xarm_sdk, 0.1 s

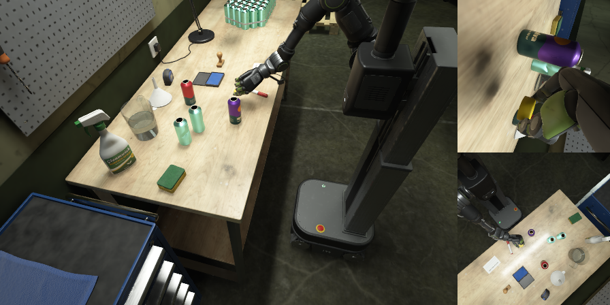R 551 -65 951, 80 -20 -56, 24 97 0, 20, tips 16 24 113, 18 71 113, 7 50 62, -12 46 57, -25 44 52. Camera 260 869 1661, 24 -61 -75, -96 -28 -8
arm.set_servo_cartesian([551.4, -65.0, 950.9, 180.0, 56.0, 165.9])
arm.set_gripper_position(201)
arm.move_thumb(15.9, 24.4, 113.3)
arm.move_index(18.4, 70.7, 113.2)
arm.move_middle(6.7, 49.9, 62.2)
arm.move_ring(-11.7, 46.3, 57.1)
arm.move_little(-25.1, 43.8, 52.1)

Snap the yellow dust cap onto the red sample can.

arm.set_servo_cartesian([582.5, -59.4, 995.3, 179.9, 55.9, 164.8])
arm.set_gripper_position(48)
arm.move_thumb(18.0, 38.2, 110.3)
arm.move_index(19.7, 58.8, 111.2)
arm.move_middle(6.7, 49.8, 61.2)
arm.move_ring(-11.7, 46.3, 55.9)
arm.move_little(-25.0, 43.8, 52.1)
